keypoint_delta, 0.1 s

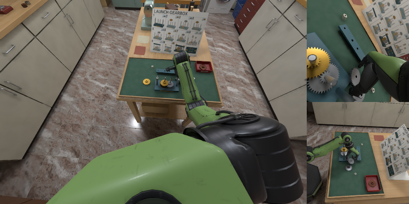R 189 601 501, 32 91 -26, -6 30 95, 46, tips 15 5 124, 15 89 126, 6 44 74, -10 40 67. Base. Camera 639, 0 89 45, 100 0 0

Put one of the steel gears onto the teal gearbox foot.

R503506498498501505499498495t500504500i500497500m500500499r500500500 B500500500
